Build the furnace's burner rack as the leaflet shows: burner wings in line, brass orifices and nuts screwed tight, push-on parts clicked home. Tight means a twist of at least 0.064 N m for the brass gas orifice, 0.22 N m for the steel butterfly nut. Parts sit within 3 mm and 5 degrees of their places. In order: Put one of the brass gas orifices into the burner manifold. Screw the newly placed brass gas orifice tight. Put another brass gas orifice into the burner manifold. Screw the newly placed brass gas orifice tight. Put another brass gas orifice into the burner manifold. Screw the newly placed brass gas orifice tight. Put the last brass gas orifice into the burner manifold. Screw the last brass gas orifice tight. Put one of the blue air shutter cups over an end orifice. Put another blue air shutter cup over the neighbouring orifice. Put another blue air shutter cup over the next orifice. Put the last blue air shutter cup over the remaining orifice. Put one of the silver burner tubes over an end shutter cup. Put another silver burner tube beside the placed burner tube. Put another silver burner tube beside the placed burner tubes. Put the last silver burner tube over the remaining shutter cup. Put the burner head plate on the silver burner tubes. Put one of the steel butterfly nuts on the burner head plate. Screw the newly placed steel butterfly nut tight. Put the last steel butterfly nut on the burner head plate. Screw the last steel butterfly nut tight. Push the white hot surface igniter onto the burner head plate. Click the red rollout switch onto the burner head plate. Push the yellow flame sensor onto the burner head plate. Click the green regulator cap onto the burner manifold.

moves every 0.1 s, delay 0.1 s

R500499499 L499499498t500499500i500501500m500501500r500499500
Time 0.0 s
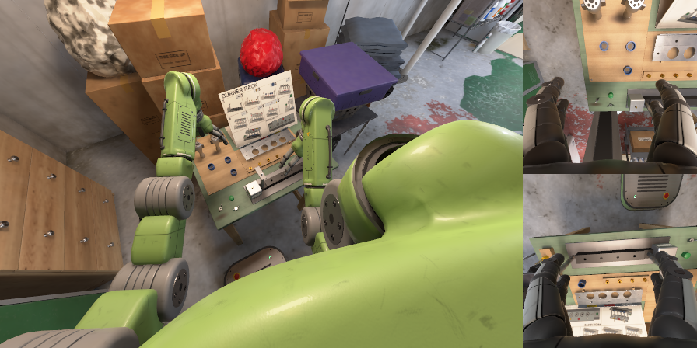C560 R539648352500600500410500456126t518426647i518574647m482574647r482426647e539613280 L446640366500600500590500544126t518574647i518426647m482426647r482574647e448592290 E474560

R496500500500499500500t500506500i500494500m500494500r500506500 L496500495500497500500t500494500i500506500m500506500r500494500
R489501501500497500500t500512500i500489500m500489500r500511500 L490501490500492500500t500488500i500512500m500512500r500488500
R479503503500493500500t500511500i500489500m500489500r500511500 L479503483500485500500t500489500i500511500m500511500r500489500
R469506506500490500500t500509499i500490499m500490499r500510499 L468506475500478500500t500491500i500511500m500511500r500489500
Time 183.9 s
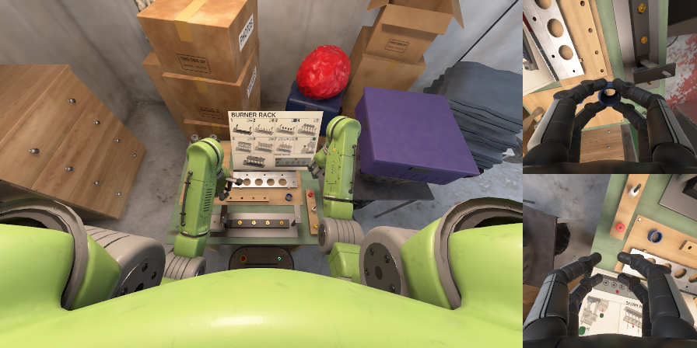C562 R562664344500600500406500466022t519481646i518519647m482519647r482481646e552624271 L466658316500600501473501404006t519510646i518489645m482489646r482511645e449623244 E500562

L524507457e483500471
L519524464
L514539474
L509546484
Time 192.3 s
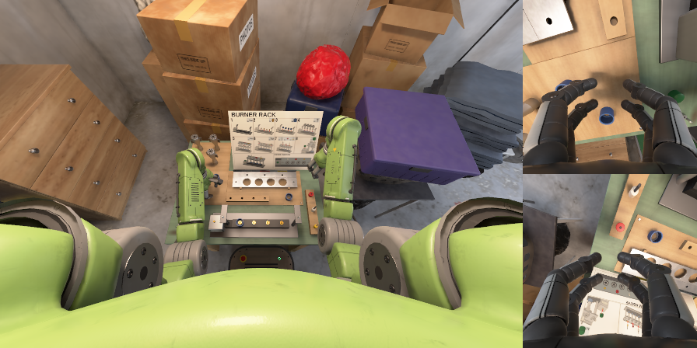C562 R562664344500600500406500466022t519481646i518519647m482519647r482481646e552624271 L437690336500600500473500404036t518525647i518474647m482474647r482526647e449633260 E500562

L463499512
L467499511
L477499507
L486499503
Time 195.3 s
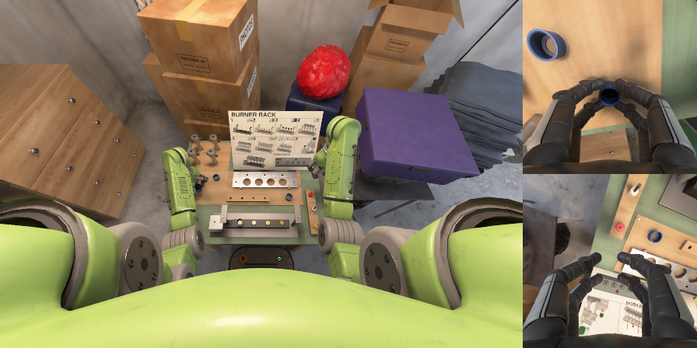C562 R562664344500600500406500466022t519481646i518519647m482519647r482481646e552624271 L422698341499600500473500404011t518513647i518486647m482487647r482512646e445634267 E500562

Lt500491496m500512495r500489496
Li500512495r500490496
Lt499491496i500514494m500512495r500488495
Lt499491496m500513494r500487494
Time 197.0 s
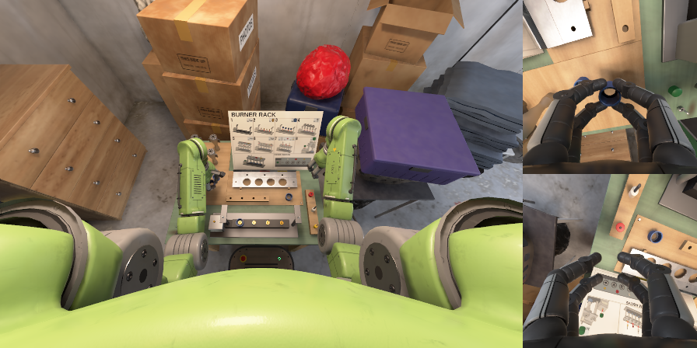C562 R562664344500600500406500466022t519481646i518519647m482519647r482481646e552624271 L448681339499600500473500404007t519511646i518488646m482490646r482510646e451632262 E500562

L548485483
L545485476t498491496i501513494m501512495r501488494e503495486
L542485471i501513495m501511496r501489495e501494483
L537485465t498492496i501512495m501511496r501489495
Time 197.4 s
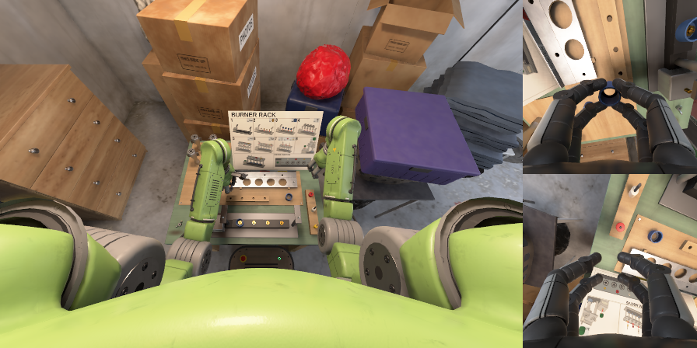C562 R562665344500600500406500466022t519481646i518519647m482519647r482481646e552624271 L468675330498600501473500404007t519511646i518488646m482490646r482510646e452630256 E500562

L533487460i501512495m501511496r501490496
L529488457i501512495m501511495r501490496
L526491455i501513495m501512495r501490496
L525501455i501513494m501512494r501489495
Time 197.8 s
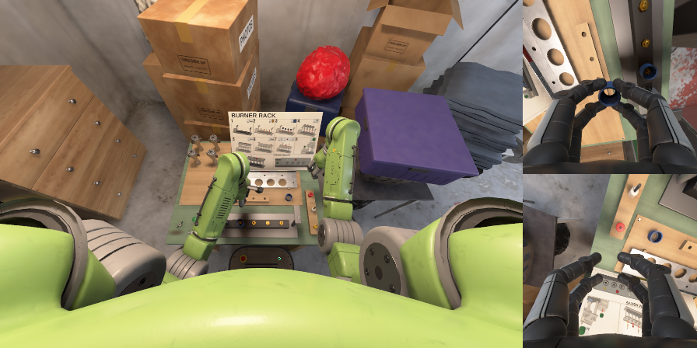C562 R562665344500600500406500466022t519481646i518519647m482519647r482481646e552625271 L482670313499600501473501404008t519511646i518488646m482489646r482510646e448630246 E500562

L523512458499500499500t499491496i501514494m501512495r501488495
L517526468i501514494m502512495r502488495
L511535479i502514494m502513495r502488495
L505532489i502514494m502513495r502488495
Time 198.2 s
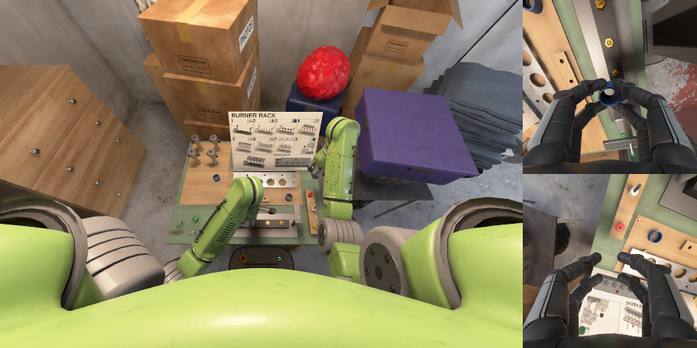C562 R562665345500600500406500466022t519481646i518519647m482519647r482481646e552625272 L491677298499600501473500404007t519511646i518488646m482490646r482510646e442635242 E500562

L502523496i502514494m502513495r502488495
L501514498i502514494m502512495r502488495
L500507498i502514494m502512495r502488495
L499503499i502514494m502512495r502488495
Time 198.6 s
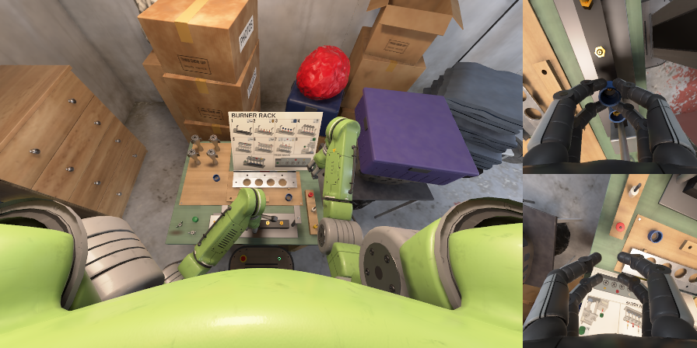C562 R562665344500600500406500466022t519481646i518519647m482519647r482481646e552625271 L492686296499600500473500404007t519511646i518488646m482490646r482510646e441637240 E500562

Li502513494m502512495r502488495
Li502513494m502512495r502488495
Li502513494m502512495r502488495
Li502513494m502512495r502488495
Li502513494m502512495r502488495
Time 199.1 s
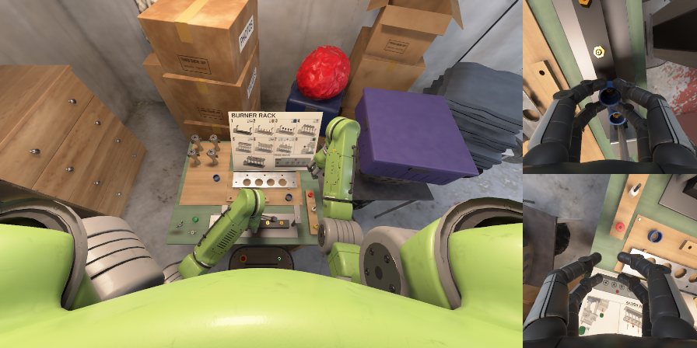C562 R562665344500600500406500466022t519481646i518519647m482519647r482481646e552625271 L492687296500600500473500404007t519511646i518488645m482490646r482510646e441638240 E500562

Li502513495m502512495r502488495
Li502513495m502512495r502488495
Li502513494m502512494r502488494
Li502513494m502512495r502488495
Li502513494m502512495r502489495
Li502514494m502512495r502488495
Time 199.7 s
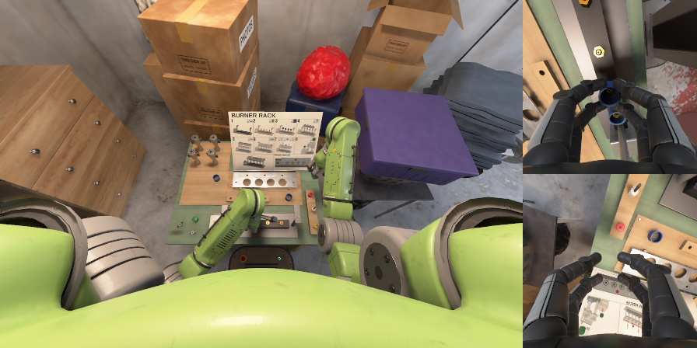C562 R562665344500600500406500466022t519481646i518519647m482519647r482481646e552625271 L492687296500600500473500404007t519511646i518488645m482490646r482510646e441638240 E500562

Li502514494m502512495r502488495
Li502514494m502512495r502488495
Li502514494m502512495r502488495
Li502514494m502512495r502488495
Li502514494m502512495r502488495
Li502514494m502512495r502488495
L501500499i502514494m502512495r502488495
L501501499i502514494m503512495r503488495
L500503499i503514494m503512495r503488495
L500503499i503514494m503512495r503488495
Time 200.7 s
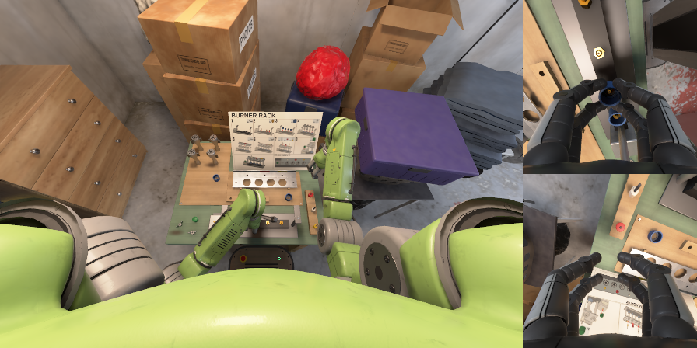C562 R562665344500600500406500466022t519481646i518519647m482519647r482481646e552625271 L492688296500600500473500404007t519511646i518488645m482490646r482510646e441638240 E500562

L500503499i503514494m503512495r503488495
L500504499i503514494m503512495r503488495
L500504499i503514494m503512495r503488495
L499503499i503514494m503512495r503488495
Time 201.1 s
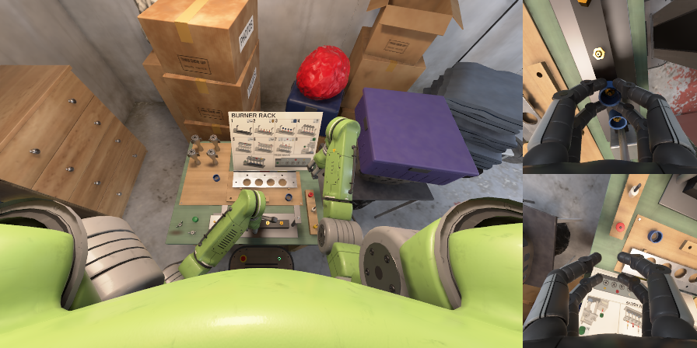C562 R562665344500600500406500466022t519481646i518519647m482519647r482481646e552625271 L492690296500600500473500404007t519511646i518488645m482490646r482510646e441638240 E500562

L499502499i503514494m503512495r503488495
L500501499i503514494m503512495r503488495
L500501499i503514494m503512495r503488495
L500501499i503514494m503512495r503488495
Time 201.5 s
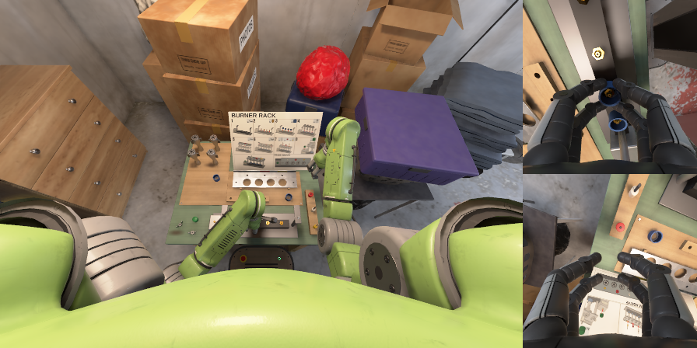C562 R562665344500600500406500466022t519481646i518519647m482519647r482481646e552625271 L492690296500600500473500404007t519511646i518488645m482490646r482510646e441638240 E500562

Li503514494m503512495r503488495
Li503514494m503512495r503488495
Li503514494m503512495r503488495
Li503514494m503512495r503488495
Lt499493497i502510496m502509496r502491496
Lt500498499i501504499m501503499r501497499
Lt500501500i500499500m500499500r500501500
Lt500501500i500499500m500499500r500501500
